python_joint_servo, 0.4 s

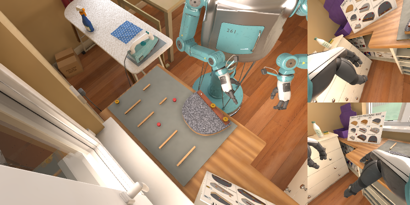R joints 8 13 -45 124 4 -61 68, 365 60 105, -1 72 -70, 100 -2 -4, 71, tips 15 -12 123, 16 105 124, 6 44 75. L joints 50 58 -75 140 18 -98 99, 378 244 105, 0 0 -100, -91 -41 0, 40, tips 15 -19 124, 24 -74 126, 7 -74 125. Torso joints 302. Base. Camera 967 -115 1043, -42 -24 -88, -29 95 -12
right.servo_j([0.134, 0.219, -0.785, 2.168, 0.068, -1.061, 1.195])
right.gripper.move(0.071)
right.move_thumb(0.015, -0.012, 0.123)
right.move_index(0.016, 0.105, 0.124)
right.move_middle(0.006, 0.044, 0.075)
left.servo_j([0.873, 1.017, -1.308, 2.438, 0.319, -1.710, 1.721])
left.gripper.move(0.040)
left.move_thumb(0.015, -0.019, 0.124)
left.move_index(0.024, -0.074, 0.126)
left.move_middle(0.007, -0.074, 0.125)
torso.move(0.302)
base.move(0.000, 0.000, 0.000)

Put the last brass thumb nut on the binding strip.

right.gripper.move(0.096)
right.move_index(0.023, 0.106, 0.125)
right.move_middle(0.006, 0.101, 0.126)
